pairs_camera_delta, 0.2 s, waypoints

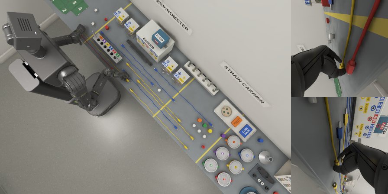R -157 -152 1452, 50 64 58, 74 -67 9, 12, tips 12 22 104, 13 56 105, 5 37 63, -8 34 56, -18 33 50. L -590 -620 1518, -50 -45 74, -74 67 -9, 12, tips 13 -22 104, 13 -56 106, 5 -36 62, -8 -34 55, -18 -33 50. Base. Camera 1428, 0 -14 -99

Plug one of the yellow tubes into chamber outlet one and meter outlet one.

R: position x=+0 y=+0 z=+2 rotation rx=+0.1 ry=-0.1 rz=+0.0 grip=+1 thumb thumb_x=+0 thumb_y=+0 thumb_z=+0 index index_x=+0 index_y=+0 index_z=+0 ring ring_x=+0 ring_y=+0 ring_z=+0 little little_x=+0 little_y=+0 little_z=+0 | L: position x=+0 y=+0 z=+2 rotation rx=+0.0 ry=+0.0 rz=+0.0 grip=+1 thumb thumb_x=+0 thumb_y=+0 thumb_z=+0 index index_x=+0 index_y=-1 index_z=+0 middle middle_x=+0 middle_y=+0 middle_z=+0 ring ring_x=+0 ring_y=+0 ring_z=+0 little little_x=+0 little_y=+0 little_z=+0
